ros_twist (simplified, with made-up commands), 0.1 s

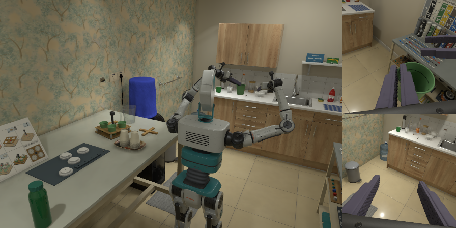R 538 -289 1460, 83 39 -41, 43 -90 0, 76. L 494 -103 1491, 58 -69 -44, -61 -72 33, 6. Base. Camera -1438 -548 1920, 83 45 -34, 48 -88 2

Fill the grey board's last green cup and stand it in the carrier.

right_twist: {linear: {x: 0.000, y: 0.000, z: 0.000}, angular: {x: 0.00, y: 0.00, z: 0.00}}
right_gripper: {position: 0.076}
left_twist: {linear: {x: 0.000, y: 0.000, z: 0.000}, angular: {x: 0.00, y: 0.00, z: 0.00}}
left_gripper: {position: 0.000}
cmd_vel: {linear: {x: 0.312, y: -0.009}, angular: {z: -0.17}}
